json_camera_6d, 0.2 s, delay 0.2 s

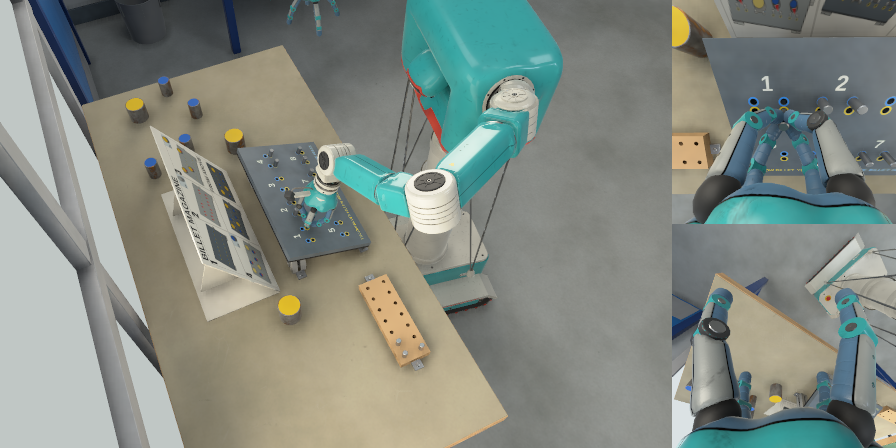R -67 -614 1687, 0 54 84, 26 81 -52, 126, tips 0 -73 123, 72 0 123, 0 72 123, -72 0 123. L -65 -9 1410, -32 63 71, -90 -44 -1, 6, tips 0 8 123, 9 0 123, 0 -11 123, -11 0 122. Base. Camera 1303, 0 -54 -84
{"right": {"position": [-0.067, -0.614, 1.687], "rotation": [0.967, -0.215, 0.139, 0.256, 0.814, -0.522], "gripper": 0.126, "thumb": [0.000, -0.073, 0.123], "index": [0.072, 0.000, 0.123], "middle": [0.000, 0.072, 0.123], "ring": [-0.072, 0.000, 0.123]}, "left": {"position": [-0.065, -0.009, 1.410], "rotation": [-0.310, 0.639, -0.704, -0.896, -0.444, -0.008], "gripper": 0.006, "thumb": [0.000, 0.008, 0.123], "index": [0.009, 0.000, 0.123], "middle": [0.000, -0.011, 0.123], "ring": [-0.011, 0.000, 0.122]}, "base": [0.000, 0.000, 0.000]}

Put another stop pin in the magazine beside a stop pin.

{"right": {"position": [-0.067, -0.614, 1.687], "rotation": [0.967, -0.215, 0.140, 0.256, 0.814, -0.522], "gripper": 0.126, "thumb": [0.000, -0.073, 0.123], "index": [0.072, 0.000, 0.123], "middle": [0.000, 0.072, 0.123], "ring": [-0.072, 0.000, 0.123]}, "left": {"position": [-0.066, -0.006, 1.414], "rotation": [-0.310, 0.639, -0.704, -0.896, -0.444, -0.009], "gripper": 0.000, "thumb": [0.000, -0.003, 0.116], "index": [-0.008, -0.001, 0.113], "middle": [-0.001, 0.007, 0.112], "ring": [0.006, -0.001, 0.112]}, "base": [0.000, 0.000, 0.000]}
